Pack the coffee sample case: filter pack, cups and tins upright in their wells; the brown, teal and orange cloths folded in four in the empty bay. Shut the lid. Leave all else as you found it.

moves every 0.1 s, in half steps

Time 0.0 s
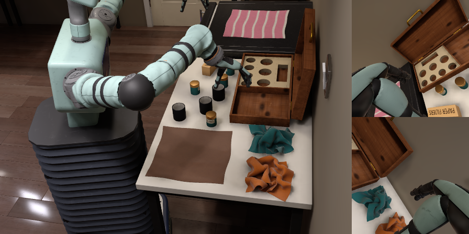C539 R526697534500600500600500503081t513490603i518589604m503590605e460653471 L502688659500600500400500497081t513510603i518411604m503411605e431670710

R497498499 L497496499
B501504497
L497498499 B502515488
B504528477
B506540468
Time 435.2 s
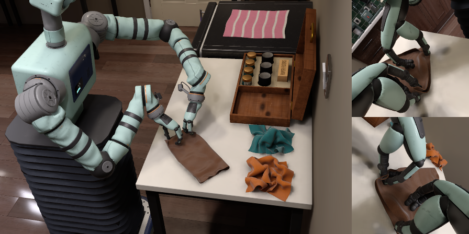C539 R472768554500600500582500443030t513518605i518561606m503561605e412753512 L489768565499600499534501594000t515463602i525453604m503451605e473706651

R498504501i500500499
R499504498
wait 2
R497502499i500500501
hold
Rt500501499
hold
Rm501500501
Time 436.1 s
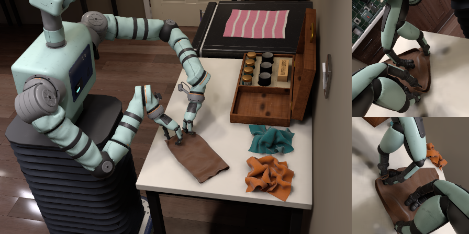C539 R472768554500600500582500443029t513518604i518560605m503560605e412753512 L489768565499600499534501594000t515463602i525453604m503451605e473706651

hold
Rt500500501
R498502501
Rt500503501i500497500m500497501
Rt501510498i499492498m500496499
Rt502521494i499485496m500492498
Rt502522492i499484495m500491497
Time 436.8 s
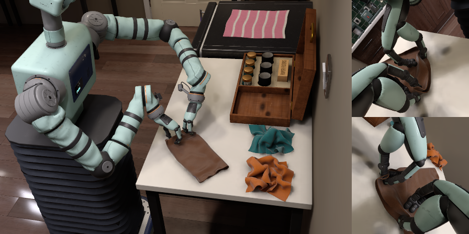C539 R472769554500600500582500442014t514527603i517553604m504556604e412753512 L489768565499600499534501594000t515463602i525453604m503452605e473706651

Rt502521491i500485495m500491498
Rt501514494i500488496m500493498
Rt501511496i500490497m500496499
Rt501509497i499491497m500496499
Rt501516493i499486495m500493498
Rt501515493
R499502498t502518491i499484493m500492497
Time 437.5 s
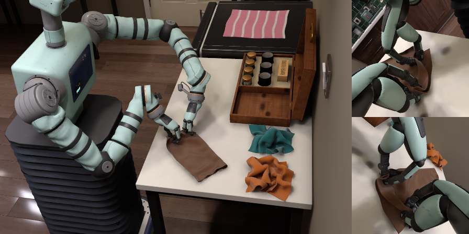C539 R472769554500600500582500442000t515536601i519547604m504549604e412753512 L489768565499600499534501594000t515463602i525453604m503451605e473706651

Rt502520490i498483492m500491497
R498500501
Rt502520490m500493498
Ri498483492
hold
Rt503521490i499482492m501493497
Rt503521489
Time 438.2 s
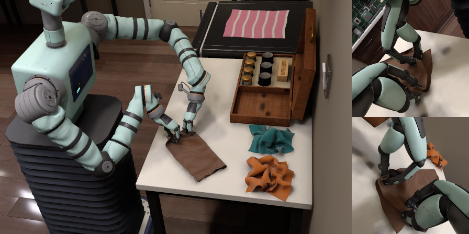C539 R472768554500600500582500443000t512537602i517546605m503546604e412753512 L489768565499600499534501594000t515463602i525453604m503451605e473706651

Rt503517492i499484493m501494497
R497502499501500502500t503513494i500487495m500495498
R496500500502502504500t502512495i499488495
R496498502503502505500t501505499i499494498m500499500
R496498502504502507500t500494502i500503500m500505501
R495496503505504506500t500490502i500506500m500507501
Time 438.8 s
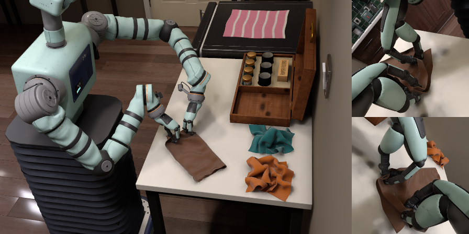C539 R472768555497600502581504441000t513536603i518547605m503547605e411754515 L489768565499600499534501594000t515463602i525453604m503452605e473706651

R493494504505504504500t500489502i500506500m500507501
R495492503502504504500t500490501i500507500m500506500e499500516
R496490506502506504500t500495500i500504500e504498516
R498490505502506504500t500495500i500505500m500504500e502498517
R498492505501506502500m500504500e498498519
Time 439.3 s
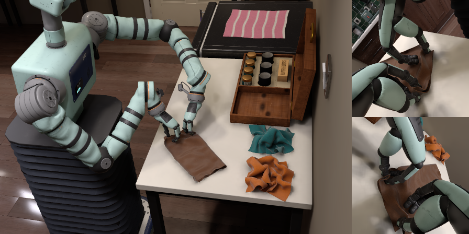C539 R471767556493600505578509438019t513523604i518555605m503555605e410754520 L489768565499600499534501594000t515463602i525453604m503452605e473706651

R496494506501506502500t500495500i500505500m500505500e498498519
R496494506501506502500t500496500i500504500m500504500
R496494505499506498500t500494500i500505500m500505500
R494496505497508495500
R496500505497508495500t500495500i500504500m500505500
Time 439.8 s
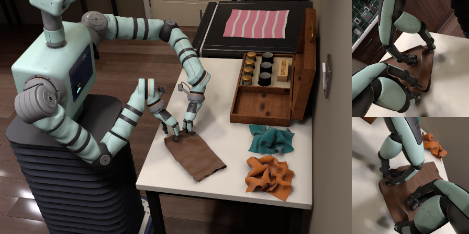C539 R470766558493600506574509434032t512517604i518562605m503562605e408754525 L489768565499600499534501594000t515463602i525453604m503452605e473706651

R496504505494504492500i500503500
R495510503490502489500
R496510500491500491500
R497506499494500492500
R498504501495500496500e511496486
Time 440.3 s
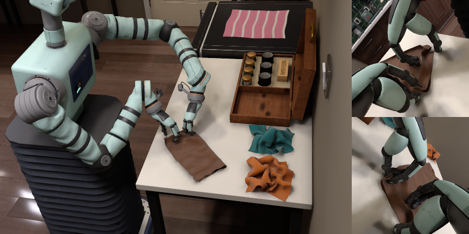C539 R470768559502600498572497431039t512514604i518565605m503566605e409755522 L489768565499600499534501594000t515463602i525453604m503452605e473706651

hold
hold
R499498498
Rt501499500
R501498502499506498500m501500500
R503498505499516498500
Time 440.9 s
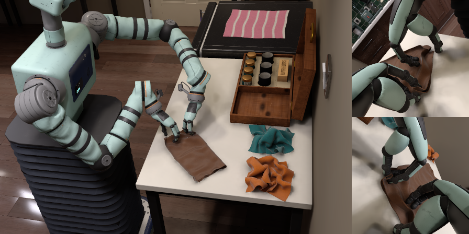C539 R470768559503600497571496430040t513513604i518565605m503565605e409754523 L489768565499600499534501594000t515463602i525453604m503452605e473706651

R502500504497518499500t500502500i500499500
R500500500496510497500t500508500i500495500m500498500
R501500497497502495500t501516498i499491499m500495499
Rt503526493i499485496m500491498
R504502494496500497500t503524493i499486496m500491498
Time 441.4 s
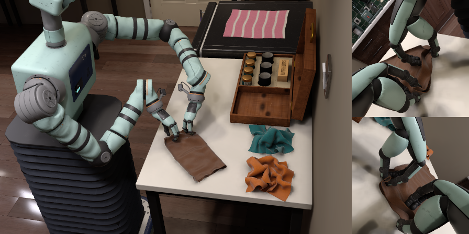C539 R471769559505600495565493424019t513527603i517556604m504561604e408754527 L489768565499600499534501594000t515463602i525453604m503452605e473706651

R503500496496498497500t502516494i500489497m500492498
R501498497496496497500t501510497i500492498m500493499
R500496496497494499500i500492498m500494499
R500498496499494498500t501512495i500489497m500494499
R500498496498492496500t501511495m500494499
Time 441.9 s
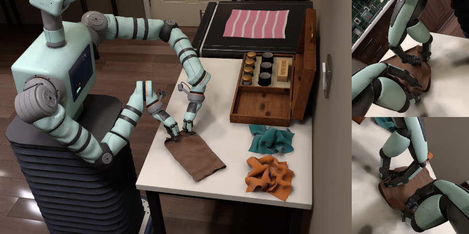C539 R472769558507599492568490427001t515538600i517550603m504552603e410754524 L489768565499600499534501594000t515463602i525453604m503452605e473706651

R500498496498492496500t501515493i499486495m500493498
R500498496499492498500t501515493i499486495
R500498496497492499500t501517492i499485494m500493498
R500498496496494497500t502518491i500483493m500493498
R501498497498494496500m500493498
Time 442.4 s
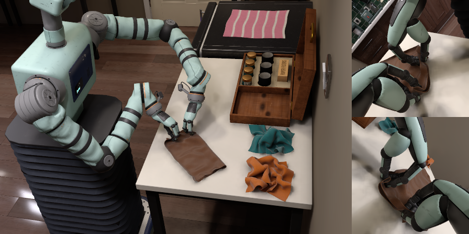C539 R472769557510599490572486433000t514537601i515550604m504549604e412753519 L489768565499600499534501594000t515463602i525453604m503452605e473706651

R500498496499492498500t502519490i501482493m500492497
R500498496499494498500
Rt503520490
Ri503482492m501493497
Rt503521489
Ri503481492m501492497
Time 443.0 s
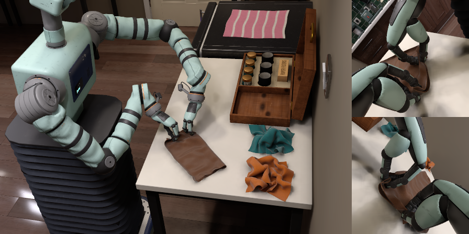C539 R472768557512599490575484436000t513537602i513549604m504548604e413753516 L489768565499600499534501594000t515463602i525453604m503452605e473706651

hold
hold
Rt502522488m500492496
Ri499481491
R499498498500498500500 L500500500
R503490496501496502500 L504494498
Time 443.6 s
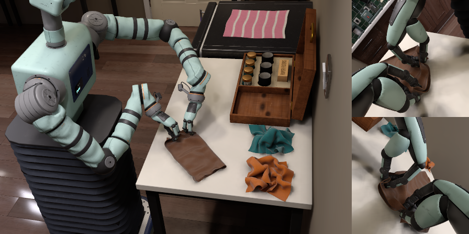C539 R472768557512599490575484436000t516536602i520548605m504547604e413753516 L489768565499600500534501594000t515463602i525453604m503452605e473706651

R507480492502494504500e503500501 L506484495502498499500
R512470487504492503500t500523488e503500501 L509470491501496497500m502510495
R512464485505490504500e511494495 L511460490501494497500t504479488
R514460484503490505500m500491496 L512458489502492499500i492513494
R517460485502490504500 L515458490500492500500
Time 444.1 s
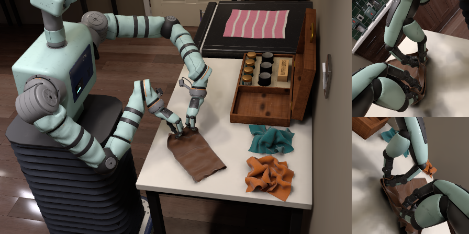C539 R476761554508599494581490442000t517536602i521548605m503547605e415752515 L492761563500600501529499596000t512460601i523455604m504451605e475701650

R519460484502490504500 L515458490500490500500i493514494
R517464485502490504500t500524487i495480491 L513464491500490500500i496517492
R509478491 L506480495499494498500
R500492496
Rm501491495 Lm499512494
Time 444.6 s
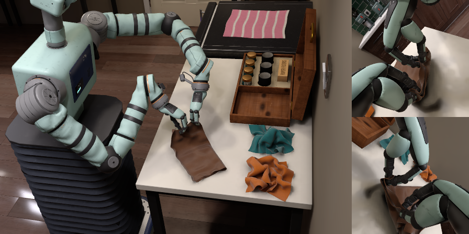C539 R480754551506600496585493447000t517536603i520548606m503546605e418750515 L496754561501600500523500597000t511459601i521454605m505450606e476697650

hold
Li495516492
hold
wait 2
Li497517491
Rm501492496
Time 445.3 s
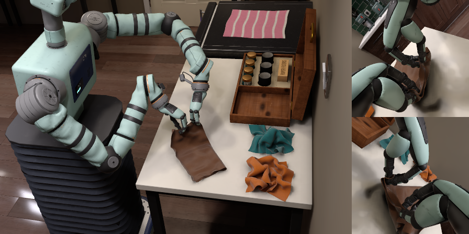C539 R480754551506600495584492447000t517536603i520549606m503546604e418750514 L495754561501600500523500597000t509459601i519454605m502451606e476697650

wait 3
Rt500525487
hold
Ri496479490
Rm501491496
Rt500525486
Ri498478489
Ri498477489
hold
hold
Rm500491495
hold
hold
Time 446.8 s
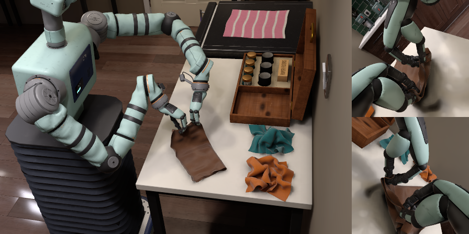C539 R480754551506600495584492447000t516537603i519549606m503545605e418750514 L495754561501600500523500597000t509459601i519454605m502451606e476697650

hold
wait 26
R502490495501498502500 L501490497500498500500
R507480492501496502500 L506480495500494500500
R514468488501494502500e522484491 L511468490502492499500
R520460485502490504500e527480491 L514460488502490499500
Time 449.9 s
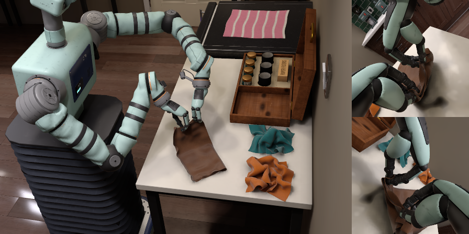C539 R483750549505600496587494450000t516537603i519549606m503545605e420748514 L497749560501600501518499598000t509459601i519454605m502451606e476695649

R522456482505488504500e526480493 L516456487500488500500
R524454481504490503500e528480497 L516454487500486500500
R524452481502490504500e529478499 L518454486500486500500
R522454482502488504500e527476500 L518452486500488500500
R522454482502490504500e528474497 L515452486499488498500
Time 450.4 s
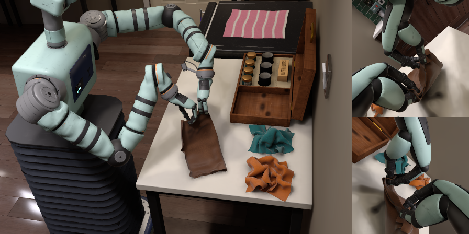C539 R490738544500600500592499460000t516537603i519549606m503545605e427743515 L503737556500600500506500600000t509459601i519454604m502451606e478687646

R522452482501490502500 L515454486499486498500
R520452483500488500500 L516454487500486500500
R520452483500488500500 L514452488500488500500
R522452482499490498500 L513452486499488498500
R520452483499490498500e534460469 L516452487499486498500
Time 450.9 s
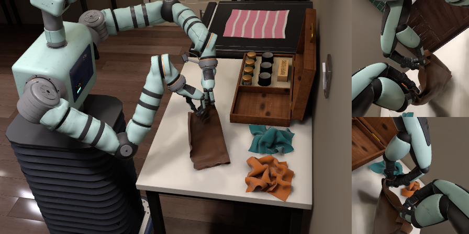C539 R497725540500600500595500470000t517537603i519549606m503544604e434735514 L508725553500600500493500600000t509459601i519454604m502451606e478680643

R520452483500488500500e535454455 L516452487500486500500
R520450483500488500500e534448451 L513454486500488500500
R520450483500488500500e531446451 L514454488500486500500
R520450483502488499500t500526486e525446453 L515452490499484498500
R520452487501484497500e522448460 L513452495501480497500
